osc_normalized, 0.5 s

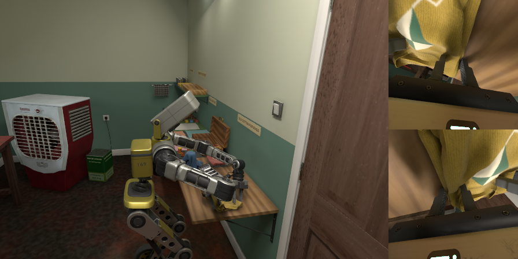R 331 -178 769, 29 -31 -91, 93 30 20, 31. L 457 -160 769, -11 -40 -91, 97 15 -18, 31. Base. Camera -30 -1246 1570, 19 93 -31, 98 -19 3

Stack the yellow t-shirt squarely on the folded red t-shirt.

[0.016, 0.007, -0.002, 0.015, -0.055, 0.022, 0.76, -0.015, -0.009, -0.009, -0.016, 0.063, -0.034, 0.77, 0.000, 0.000, 0.000]
